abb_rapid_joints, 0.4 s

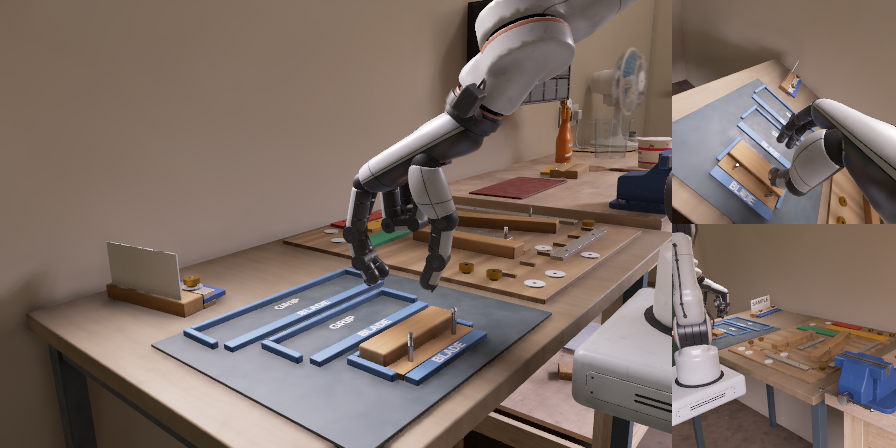R joints -63 -16 133 -57 55 65, 353 332 96, -1 0 -100, 99 16 -1, 49, tips 21 31 176, 34 101 178, 8 102 178, -14 56 92, -30 56 84. Torso joints 435. Camera -38 858 317, 67 -71 -24, -73 -68 -4
MoveAbsJ [-63.2,-15.6,133.4,-57.0,54.5,65.4], vmax, fine, tool0;
g_MoveTo 49.2;
Set_thumb [21.3,31.1,176.2];
Set_index [33.9,101.3,177.9];
Set_middle [8.5,101.8,177.6];
Set_ring [-13.8,56.4,92.5];
Set_little [-30.3,55.7,84.1];
Set_torso [434.8];

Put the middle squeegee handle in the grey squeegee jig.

MoveAbsJ [-48.3,-20.0,136.2,-35.3,35.8,31.0], vmax, fine, tool0;
g_MoveTo 50.0;
Set_thumb [21.4,30.5,176.2];
Set_index [34.1,101.6,177.9];
Set_middle [8.5,101.4,177.6];
Set_ring [-13.8,57.2,94.1];
Set_little [-30.4,55.0,85.0];
